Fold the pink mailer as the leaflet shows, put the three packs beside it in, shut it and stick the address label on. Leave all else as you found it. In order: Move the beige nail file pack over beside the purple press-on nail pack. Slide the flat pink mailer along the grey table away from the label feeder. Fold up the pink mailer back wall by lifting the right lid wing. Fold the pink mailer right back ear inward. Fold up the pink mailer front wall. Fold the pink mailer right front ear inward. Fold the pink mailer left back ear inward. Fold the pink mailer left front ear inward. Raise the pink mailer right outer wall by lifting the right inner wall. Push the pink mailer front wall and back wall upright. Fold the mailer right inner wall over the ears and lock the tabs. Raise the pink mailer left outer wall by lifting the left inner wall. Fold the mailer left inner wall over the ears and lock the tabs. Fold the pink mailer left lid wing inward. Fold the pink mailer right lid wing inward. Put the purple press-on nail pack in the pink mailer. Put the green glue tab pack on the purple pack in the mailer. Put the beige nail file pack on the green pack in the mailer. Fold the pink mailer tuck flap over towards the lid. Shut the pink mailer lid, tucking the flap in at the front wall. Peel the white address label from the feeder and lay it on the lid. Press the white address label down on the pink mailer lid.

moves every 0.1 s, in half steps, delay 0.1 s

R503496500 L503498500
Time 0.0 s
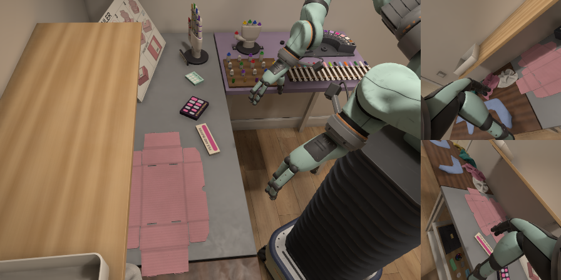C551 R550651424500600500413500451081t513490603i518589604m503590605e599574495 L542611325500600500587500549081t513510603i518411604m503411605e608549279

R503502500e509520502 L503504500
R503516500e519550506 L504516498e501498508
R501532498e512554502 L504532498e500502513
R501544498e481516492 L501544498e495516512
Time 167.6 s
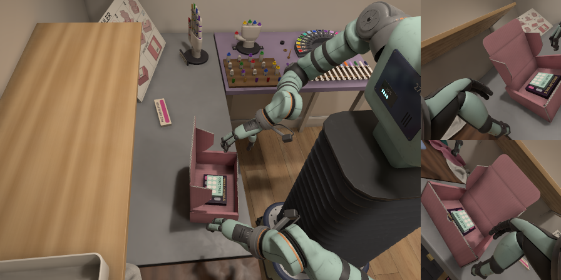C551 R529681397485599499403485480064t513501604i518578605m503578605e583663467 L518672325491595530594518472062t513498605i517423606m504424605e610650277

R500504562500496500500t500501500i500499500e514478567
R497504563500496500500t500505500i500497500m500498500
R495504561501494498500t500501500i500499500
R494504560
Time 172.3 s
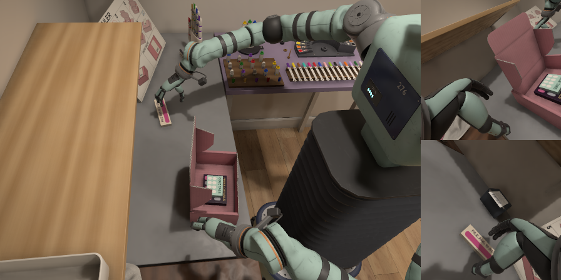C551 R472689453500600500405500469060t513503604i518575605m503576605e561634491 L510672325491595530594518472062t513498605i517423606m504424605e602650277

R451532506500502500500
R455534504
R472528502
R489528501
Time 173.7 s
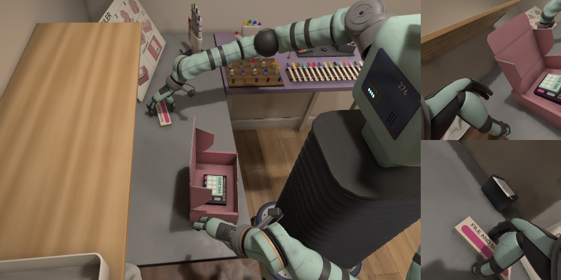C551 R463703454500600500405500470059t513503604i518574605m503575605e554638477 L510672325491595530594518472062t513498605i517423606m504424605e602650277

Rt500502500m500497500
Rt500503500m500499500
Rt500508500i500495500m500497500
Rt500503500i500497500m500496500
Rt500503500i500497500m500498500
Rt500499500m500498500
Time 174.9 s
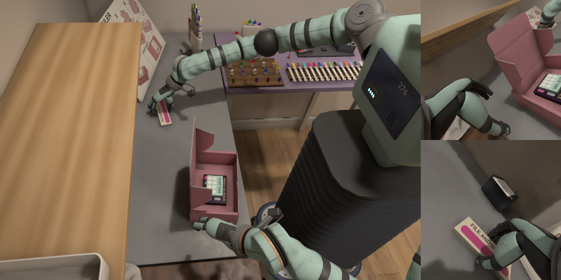C551 R463703454500600500405500470039t513514605i518565605m504566605e554638477 L510672325491595530594518472062t513498605i517423606m504424605e602650277

Rt501511498i500493499m500498499
Rt501509498
Rt501510498i500491498m500496499
hold
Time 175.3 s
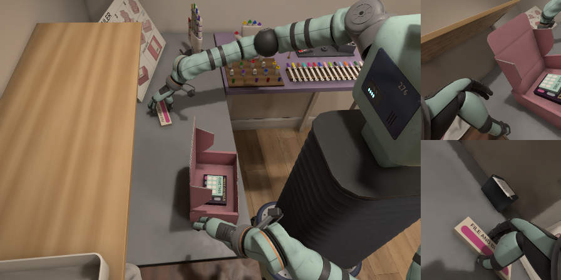C551 R463703454500600500405500470036t513517604i518564605m504566605e554638477 L510672325491595530594518472062t513498605i517423606m504424605e602650277

hold
R506478500m500497500
R510456501
R530440499
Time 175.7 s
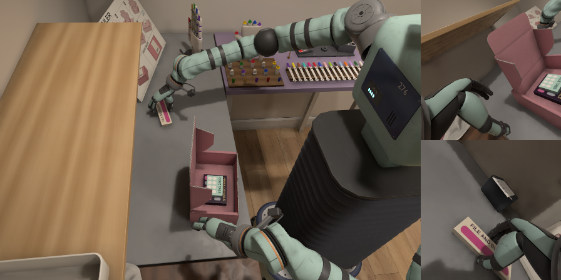C551 R463701454500600500405500470035t513516604i518563605m504565605e554638478 L510672325491595530594518472062t513498605i517423606m504424605e602650277

R552432497
R563444493
R568462487
R571472478497500500500
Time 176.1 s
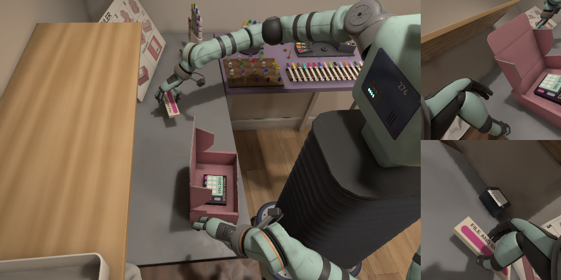C551 R473689454500600501405500470035t513516604i518563605m504565605e561635491 L510672325491595530594518472062t513498605i517423606m504424605e602650277

R574476468
R577478458499502502500
R580480452
R581482445497502500500
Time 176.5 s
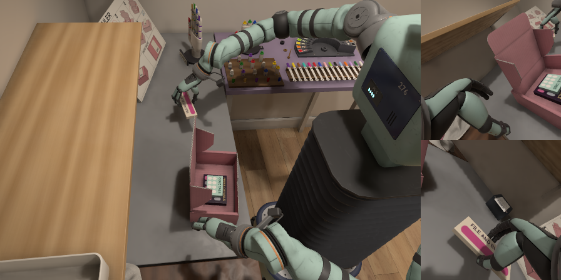C551 R488684447498600500404498471035t513516604i518563605m504565605e570634500 L510672325491595530594518472062t513498605i517423606m504424605e601650277

R581484438499502502500
R578486432499502502500
R575486427499504502500
R570488423497504503500
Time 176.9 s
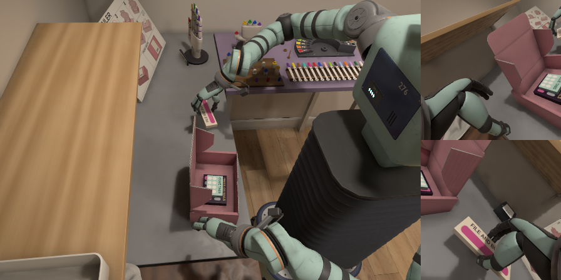C551 R506681434496600499404496473035t513516604i518563605m504565605e574638501 L510672325491595530594518472062t513498605i517423606m504424605e601650277

R566488422497504503500
R561490421499504504500
R554492420499506504500
R544492420498506506500
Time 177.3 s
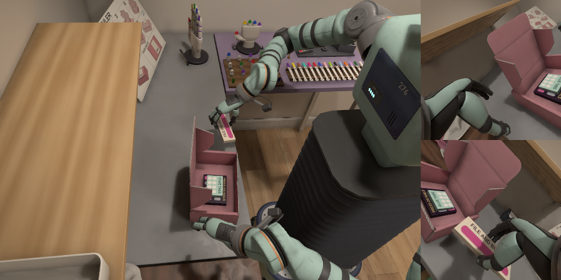C551 R518679418494600498403493476035t513516604i518563605m504565605e573648492 L510672325491595530594518472062t513498605i517423606m504424605e601650277

R534494419498506506500e486542423
R523496423498506506500
R509496424498506506500
R486500423500510506500
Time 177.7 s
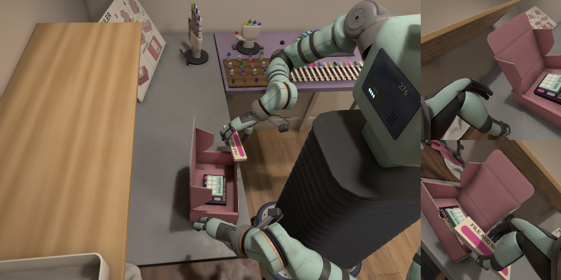C551 R527678400489599497403489481035t513516604i518563605m504565605e571658474 L510672325491595530594518472062t513498605i517423606m504424605e601650277

R468504420500514506500e473506404
R468508420500512500500e474496410
R474508428500510497500e479492419
R485506453500506497500e487490447
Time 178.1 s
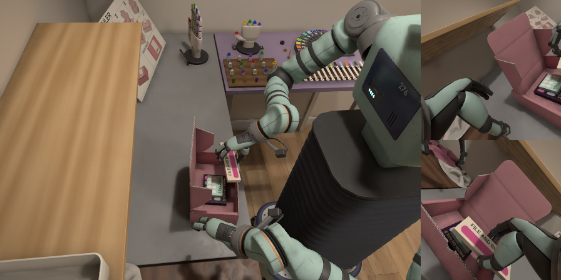C551 R522679383486599499402485489035t513516604i518563605m504565605e566660454 L510672325491595530594518472062t513498605i517423606m504424605e601650277

R494502479
R498498496
hold
hold
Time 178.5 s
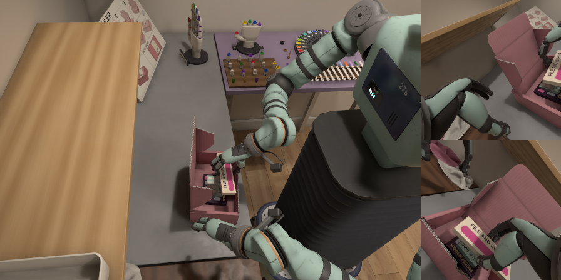C551 R519680373487599500401487493035t513516604i518563605m504565605e564659446 L510672325491595530594518472062t513498605i517423606m504424605e601650277

hold
hold
hold
hold
R502496504
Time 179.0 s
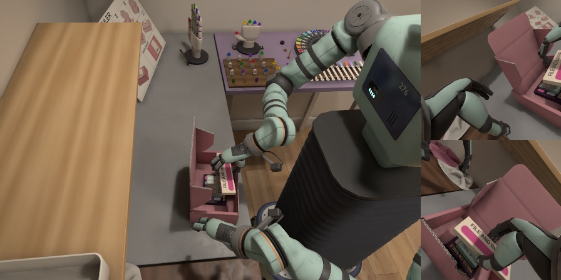C551 R519680373487599499401487492035t513516604i518563605m504565605e564659446 L510672325491595530594518472062t513498605i517423606m504424605e602650277

hold
hold
hold
R477526493499510489500
R455554488500518479500
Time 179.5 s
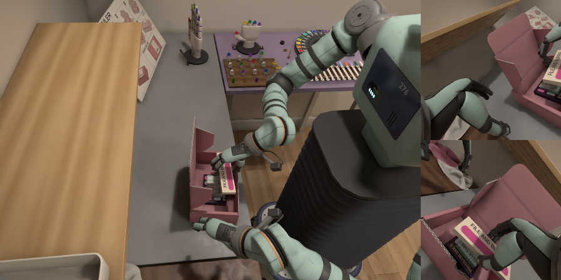C551 R519680373487599499401487492035t513516604i518563605m504565605e564659446 L510672325491595530594518472062t513498605i517423606m504424605e601650277

R465554492501514483500
R486544498499508492500
R497530503e494496500
R502516504
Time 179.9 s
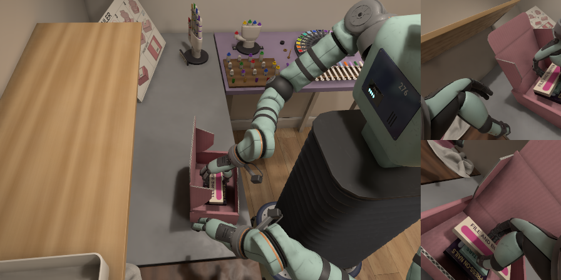C551 R513692371500600500400500503035t513516604i518563605m504565605e563658441 L510672325491595530594518472062t513498605i517423606m504424605e601650277

R503506503500500500500
R502500501t501508499i499494499m500498499
Rt500503500i500498500m500499500
Rt500499500i500501500m500501500
